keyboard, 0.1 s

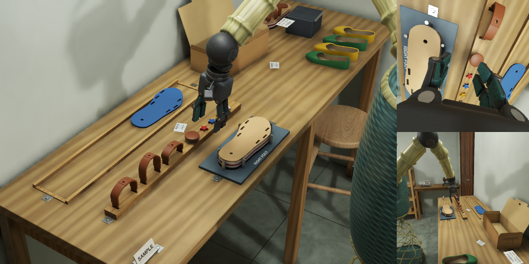R 34 970 1432, -13 99 4, -81 -13 57, 60. Base. Camera 1080, 0 58 82, 100 0 0

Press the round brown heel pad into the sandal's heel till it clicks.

> a13 f3 w6 k1 l2
